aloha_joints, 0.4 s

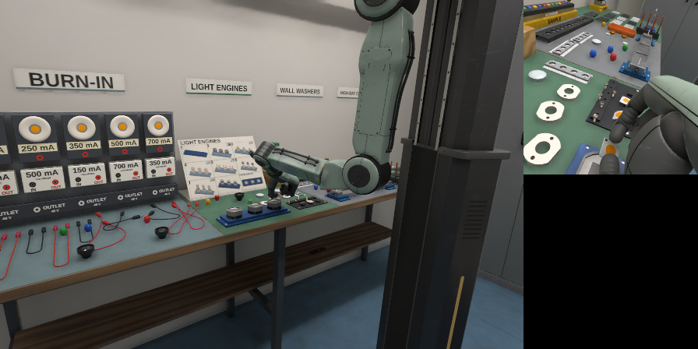R joints 45 -5 102 -44 -89 110, 259 -398 861, 13 -34 -93, -87 -49 6, 6, tips 22 38 128, 24 74 131, 8 54 79, -13 50 70. Torso joints 750. Base. Camera 400 723 1233, -6 -97 -24, -100 6 2
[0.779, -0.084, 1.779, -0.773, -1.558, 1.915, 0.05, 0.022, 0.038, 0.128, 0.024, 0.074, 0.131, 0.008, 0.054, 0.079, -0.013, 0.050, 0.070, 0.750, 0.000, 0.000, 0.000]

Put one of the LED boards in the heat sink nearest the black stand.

[0.726, -0.076, 1.747, -0.785, -1.566, 1.993, 0.00, 0.023, 0.040, 0.127, 0.025, 0.071, 0.129, 0.008, 0.054, 0.079, -0.013, 0.050, 0.071, 0.750, 0.000, 0.000, 0.000]
